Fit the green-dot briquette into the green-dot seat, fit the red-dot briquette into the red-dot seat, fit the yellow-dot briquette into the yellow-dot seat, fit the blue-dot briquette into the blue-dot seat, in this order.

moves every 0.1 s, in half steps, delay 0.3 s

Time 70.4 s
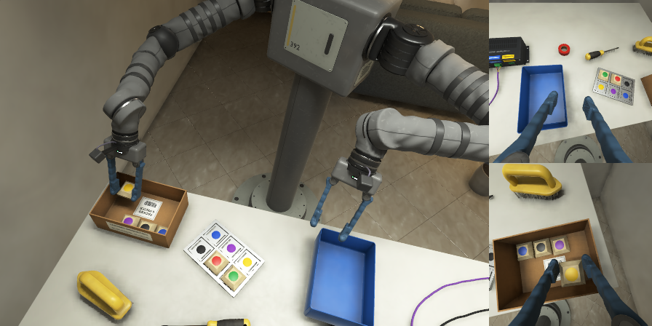C552 R429693369488592464405500532048e447640475 L561668329472584453414500552054e662610353

R628500435493452501500
R632512434493450501500
R633516433493450501500e540522447
R632516434492452499500e545522445
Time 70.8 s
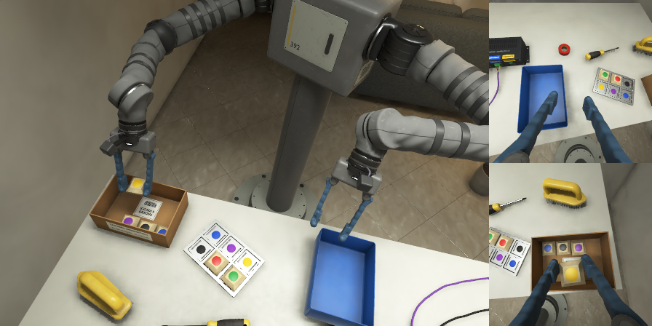C552 R442682362494592461401500515048e447634471 L561668329472584453414500552054e662610353

R633516433492452499500e550520441
R633514433492452499500e553514439
R632514434493450501500e558510435
R632514434493450501500
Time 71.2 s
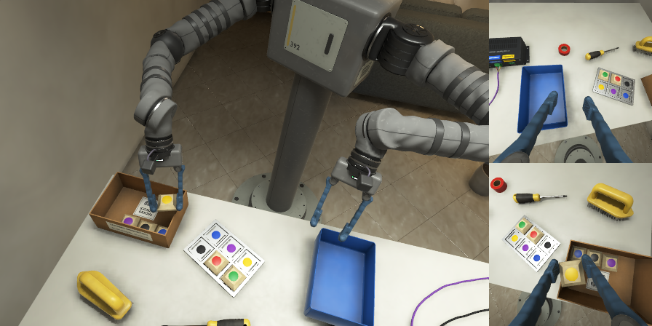C552 R464685351506590457401500487048e453636462 L561668329472584453414500552054e662610353

R633516435493450501500
R633516435492452499500
R633516435492452499500
R627522438492454499500
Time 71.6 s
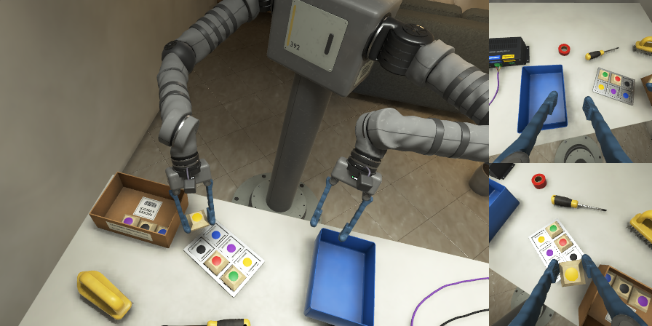C552 R486687340518589457409499459048e462638451 L561668329472584453414500552054e662610353

R618532440491456502500
R596556453494466502500
R567576466494476502500
R537580482
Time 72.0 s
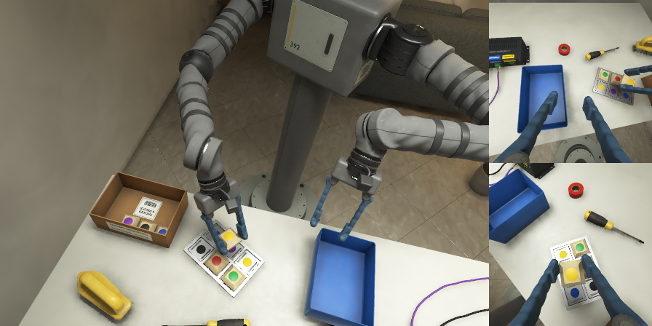C552 R508691329530587460423497436048e477637439 L561668329472584453414500552054e662610353

R516570492497494500500
R503544497
hold
hold
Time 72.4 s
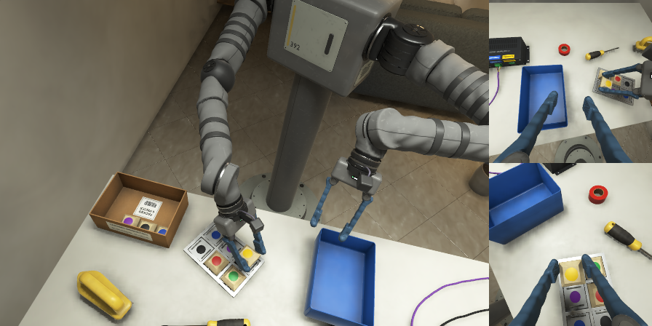C552 R520702324535586463433495426048e492638431 L561668329472584453414500552054e662610353

hold
R500500500
hold
R501504502
R501512502501500502500
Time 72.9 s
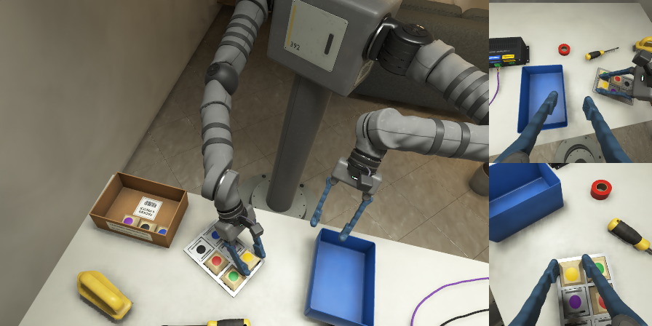C552 R520706324535586462433495426048e495640431 L561668329472584453414500552054e662610353

R503516503
R501512504
R499508506
hold
R498504501
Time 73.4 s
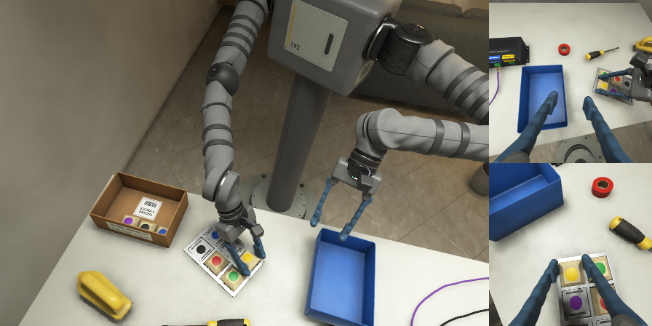C552 R520708324535586463434495425048e496641431 L561668329472584453414500552054e662610353

hold
R500502500
hold
hold
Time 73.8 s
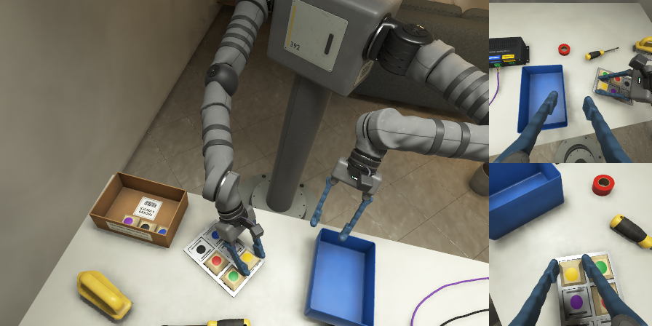C552 R520709324534586463433495426048e495641431 L561668329472584453414500552054e662610353

hold
R500500500500500500510
R500500500500500500506
hold
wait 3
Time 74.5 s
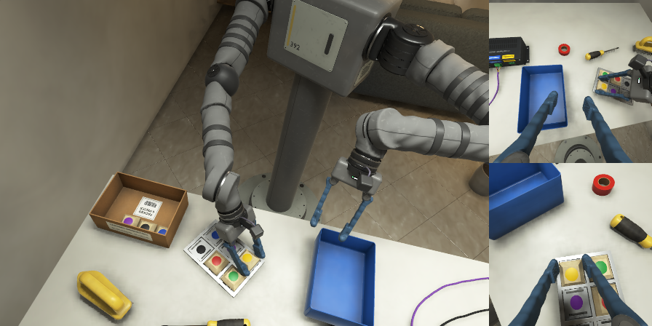C552 R520709324534586463433495426056e495642431 L561668329472584453414500552054e662610353

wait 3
R500480500
R498456501502502499500
R484418505503508500500e456478510
R468398511503516500503
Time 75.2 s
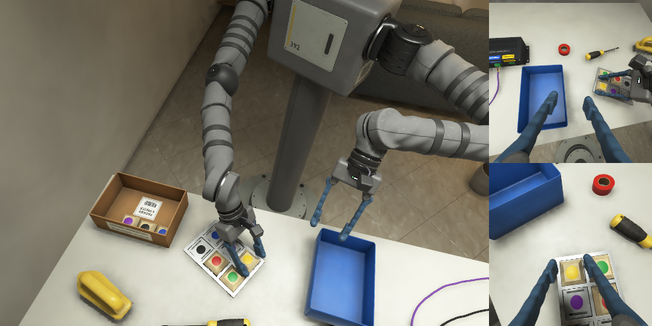C552 R520709324534586463433494426054e495642431 L561668329472584453414500552054e662610353

R437408518507528502500
R415438525510538502500
R399468531513546503500
R394486532513548503500
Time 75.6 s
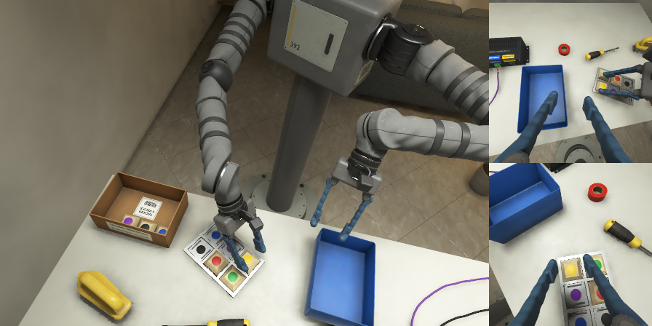C552 R518699325533587462431495428054e489639433 L561668329472584453414500552054e662610354

R393494533513550503500
R393498533513550503500
R393498533513550503500e462494526
R391496534513550503500
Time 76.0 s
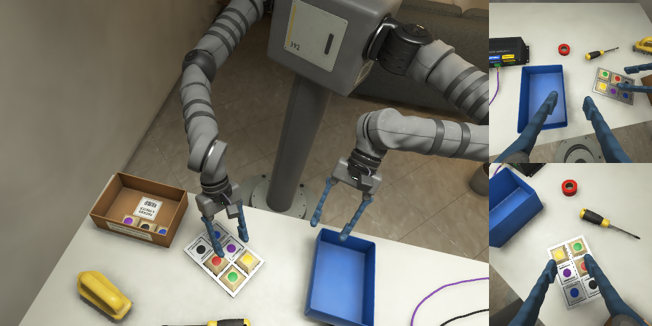C552 R503690330522589461416497446057e478635438 L561668329472584453414500552054e662610354

R393496533513550503500
R391496534514550504500
R393498536512550506500
R394498535512550506500
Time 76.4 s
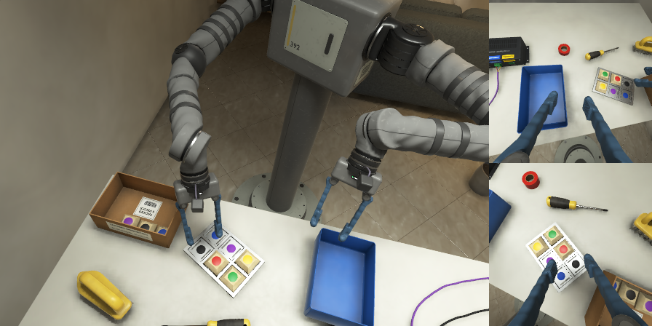C552 R485690335510592462404499472057e471634443 L561668329472584453414500552054e662610354

R394496535511548504500
R398496534513548503500
R415496528510540502500
R437496521508530504500e499474493
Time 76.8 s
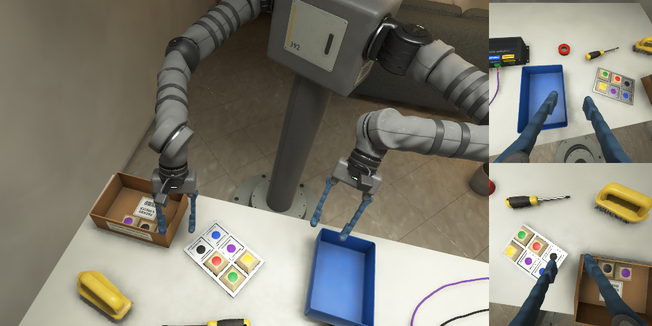C552 R467689341498595468400498501057e466631445 L561668329472584453414500552054e662610354

R463498512
R482500507504508502500
hold
R500500500
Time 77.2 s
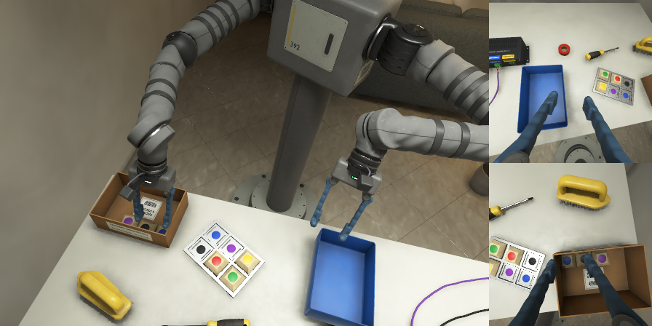C552 R452689345490596475403496525057e465627445 L561668329472584453414500552054e662610353

hold
hold
R494520502
R490542503500502500500
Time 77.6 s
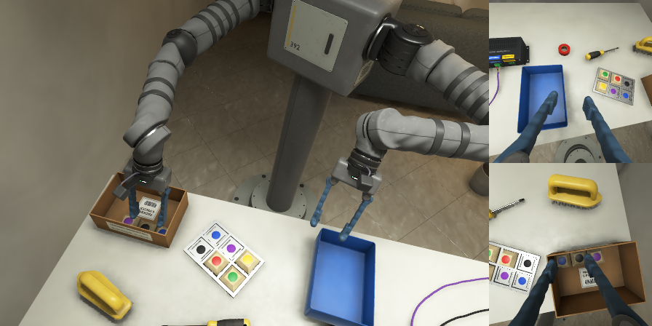C552 R450689346488597477404495528057e465626445 L561668329472584453414500552054e662610353

R490576503
R493594501
R498588501
R498566501
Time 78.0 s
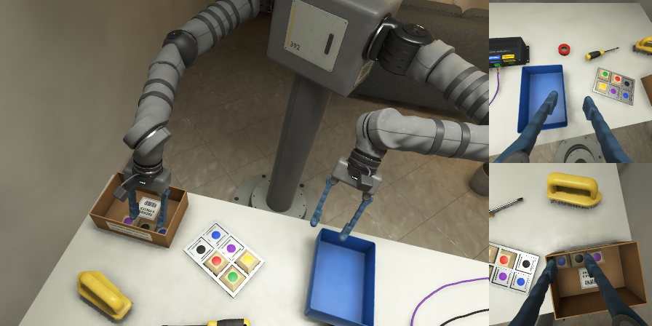C552 R449691346488597477404495528057e466627444 L561668329472584453414500552054e662610353

R502536506
R504516515
R507504528
R510504541
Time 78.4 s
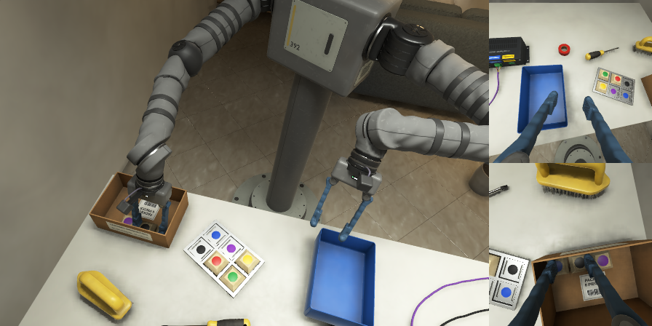C552 R448705347488597477404495529057e469633444 L561668329472584453414500552054e662610353

R515502553
R516504564500500500500
R507504569
R493504568
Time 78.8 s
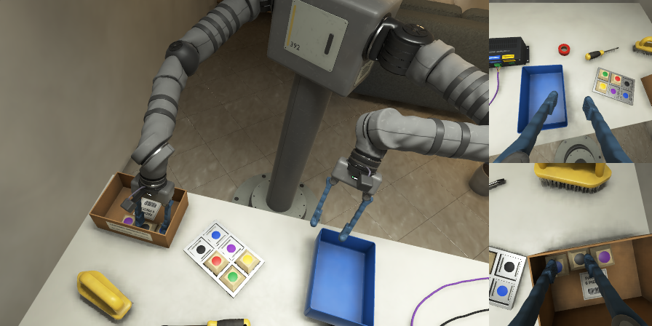C552 R450707350488596477404495529057e465636448 L561668329472584453414500552054e662610354

R477504557
R468504547
R469504535
R476502525
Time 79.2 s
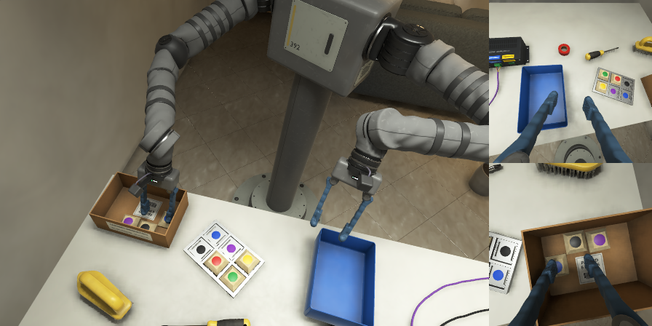C552 R451707360488596476404495529058e456638459 L561668329472584453414500552054e662610354

R489494512
R500488500502498499500
R519488482500498497500
R535494467498498494500
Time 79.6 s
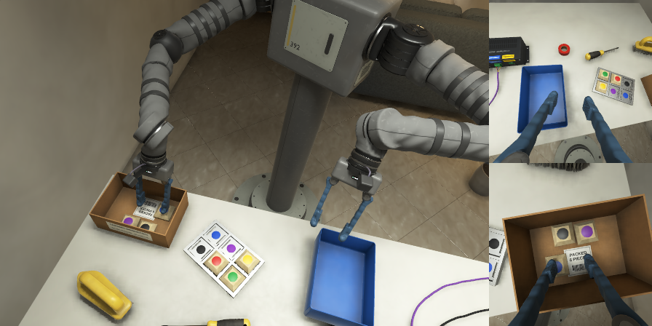C552 R447707366488596476404495529058e452638465 L561668329472584453414500552054e662610354

R541500462498498494500
R535504467498498494500e524512473
R520502481
R510502490
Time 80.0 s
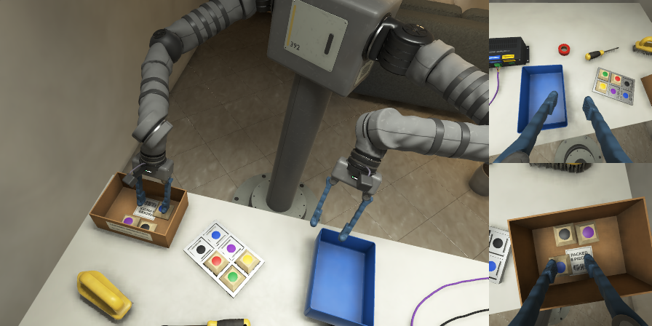C552 R448705365490597476404497528057e452637464 L561668329472584453414500552054e662610353

hold
hold
hold
hold
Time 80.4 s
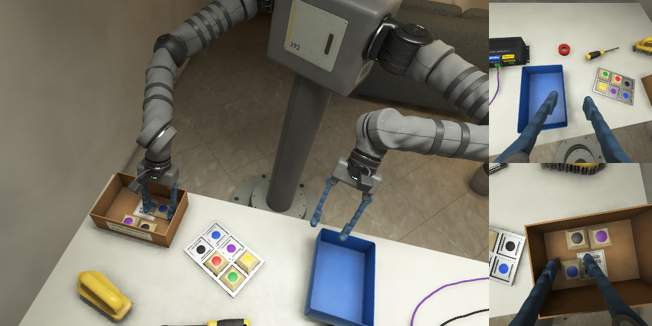C552 R453706360492597475404499527057e455638460 L561668329472584453414500552054e662610353

R500508503
R499518506500498500500
R498528507
R498532504
R498528501
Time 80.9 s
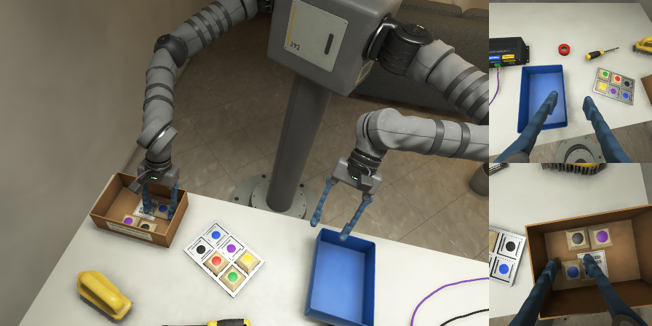C552 R453706360492597475404500527057e455639460 L561668329472584453414500552054e662610353

R500520500
hold
hold
hold
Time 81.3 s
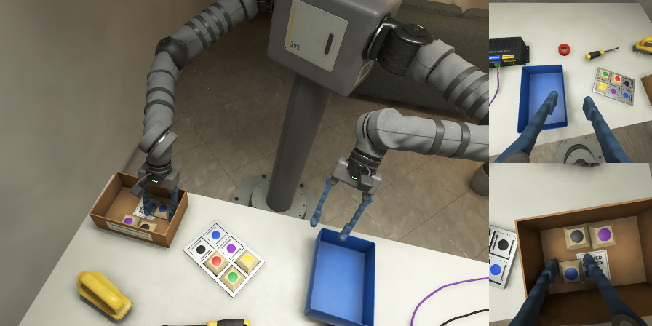C552 R453711361493597475404500527057e456641461 L561668329472584453414500552054e662610353

R500504500500500500490
R500504500500500500490
R500504500500500500490
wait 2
R500504500500500500490
R500504500500500500490
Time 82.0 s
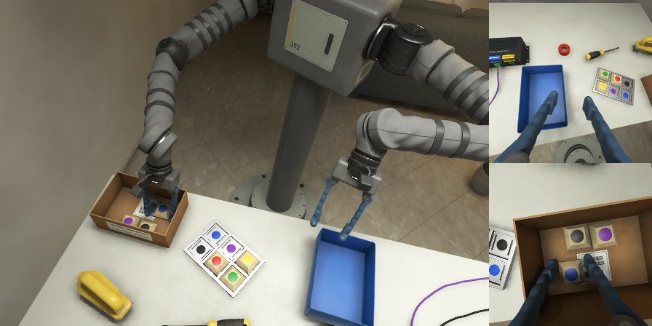C552 R453711361493597475404500526051e456641461 L561668329472584453414500552054e662610353

hold
hold
hold
hold
hold
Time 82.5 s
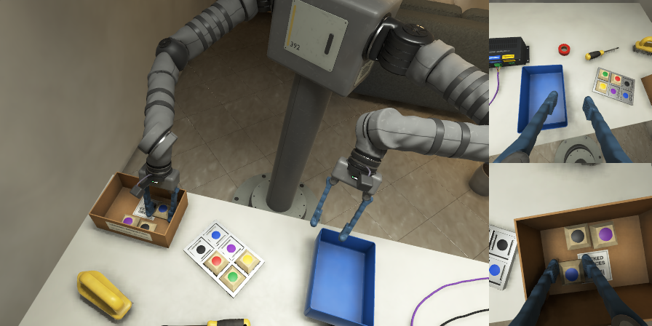C552 R453711361493597475404500526049e456641461 L561668329472584453414500552054e662610353

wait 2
R500484500
R500462500
R500420500
R503388500
R513370494500504500500
R531376485498512501500
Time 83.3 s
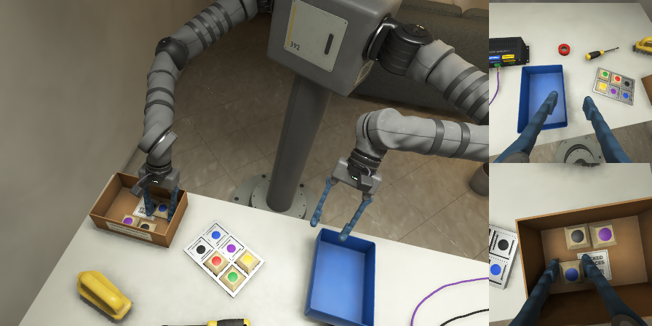C552 R453710361493596475404500526048e456641461 L561668329472584453414500552054e662610353

R566416467497524505500
R599464453495536509500e536462443
R619504444492542512500e555464425
R627522440490546513500e570458415
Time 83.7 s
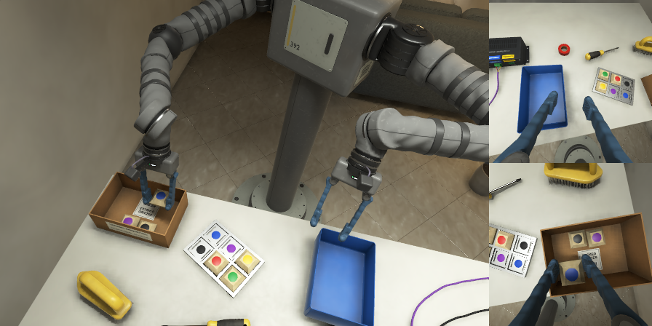C552 R455691360492596474404500529048e452630460 L561668329472584453414500552054e662610353

R622534444489544512500e583466412
R615546448490542510500e593478414
R591566460491532508500e588504431
R566582470494524505500e575518449
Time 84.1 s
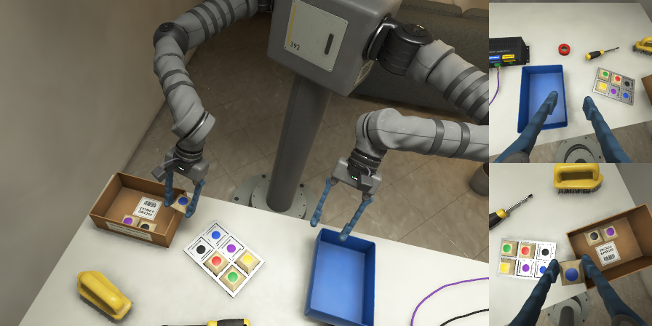C552 R472687352481594473413496549048e460624449 L561668329472584453414500552054e662610353

R536582484e550528472
R516570492498506501500
R504544499
R500522500
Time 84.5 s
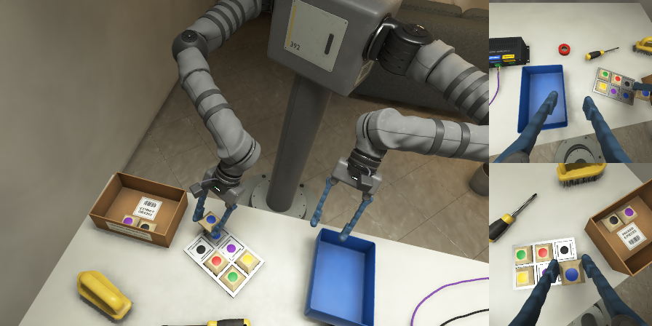C552 R489697345470592474425494566048e475622437 L561668329472584453414500552054e662610353

hold
hold
hold
R500508500
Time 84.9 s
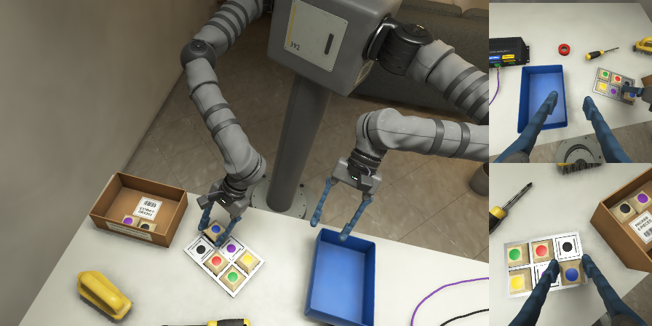C552 R491707344469592474427494568048e479627435 L561668329472584453414500552054e662610353

R502514499
R504516499
R506510501499500498500
R504506502497498497500
R503506503496498495500
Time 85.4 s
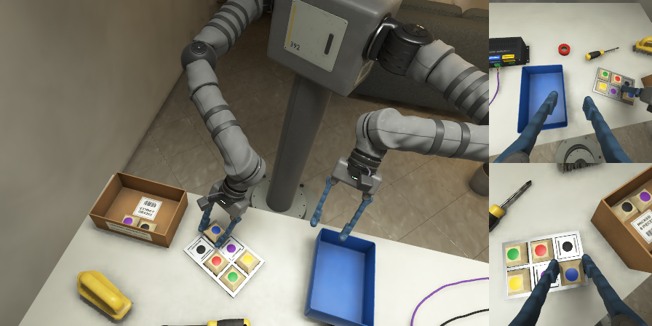C552 R491708343469592474427494568048e479627435 L561668329472584453414500552054e662610353

hold
hold
hold
R500500500500500500510
